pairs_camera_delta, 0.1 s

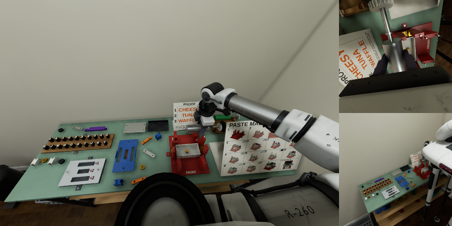R 160 76 583, 1 67 74, 8 74 -67, 43. Base. Camera 655, 0 -68 -73

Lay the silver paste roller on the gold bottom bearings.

position x=-29 y=+29 z=-30 rotation rx=-0.3 ry=-0.3 rz=+0.2 grip=-9 | base forward=+0 left=+0 turn_left=+0.0
